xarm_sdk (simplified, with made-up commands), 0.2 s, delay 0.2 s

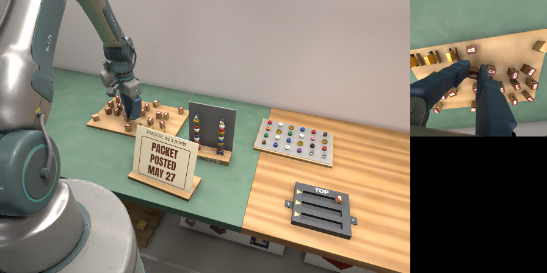R 607 -22 57, 0 0 -100, 67 74 0, 19. Base. Camera -249 -298 686, 76 0 -65, 2 -100 2
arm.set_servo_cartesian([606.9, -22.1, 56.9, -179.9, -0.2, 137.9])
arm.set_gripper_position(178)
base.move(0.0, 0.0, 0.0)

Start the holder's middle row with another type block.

arm.set_servo_cartesian([618.3, -87.5, 100.1, -179.9, -0.3, 137.9])
arm.set_gripper_position(142)
base.move(0.1, -0.2, 0.0)
